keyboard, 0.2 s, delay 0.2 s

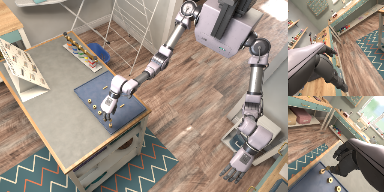R -96 1128 631, 0 100 -1, -55 -1 -84, 27, tips 15 26 125, 22 68 126, 5 68 125, -11 40 66, -27 38 59. L 500 999 309, 0 100 0, 63 0 78, 96, tips 15 12 123, 26 -105 124, 5 -106 125, -16 -106 122, -40 -102 103. Base. Camera 1292, 7 82 57, 100 -9 0

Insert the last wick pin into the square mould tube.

-
